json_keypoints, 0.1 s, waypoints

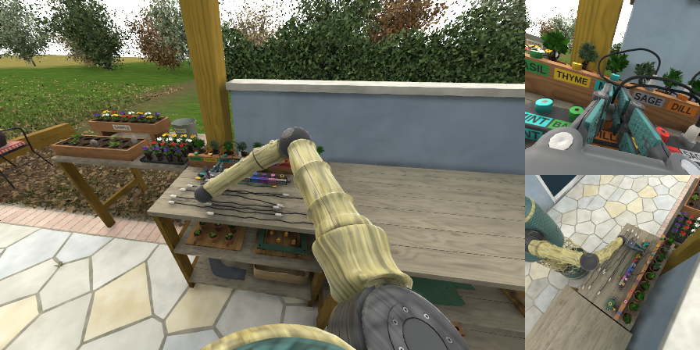R 955 -354 70, 72 -69 0, -69 -72 0, 12. Base. Head -36 35. Camera 123 -52 615, 66 -48 -57, -59 -81 0
{"arm": {"points": [867.9, -270.8, 70.6, 965.8, -342.1, 70.4, 943.7, -365.2, 70.2]}, "base": [0.0, 0.0, 0.000], "head": [-0.626, 0.610]}

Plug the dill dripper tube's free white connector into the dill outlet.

{"arm": {"points": [867.9, -271.7, 73.5, 970.0, -338.7, 72.7, 938.8, -371.2, 72.7]}, "head": [-0.613, 0.610]}
